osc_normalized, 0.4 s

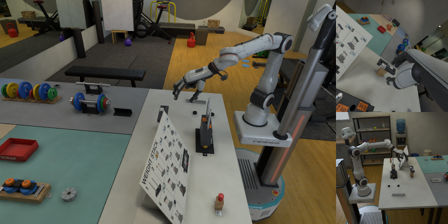R 541 258 248, 12 -7 -99, 99 -2 12, 65, tips 24 54 177, 30 140 178, 6 140 178, -14 53 83, -30 54 77. Base. Camera 580 1229 807, 6 -83 -56, -100 -9 3

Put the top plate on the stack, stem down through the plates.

[0.470, -0.269, -0.133, 0.042, 0.018, -0.017, 0.06, 0.000, 0.000, 0.000, 0.000, 0.000, 0.000, 0.000, 0.000, 0.000, 0.000, 0.000, 0.000, 0.000, 0.000, 0.000, 0.000, 0.000, 0.000]
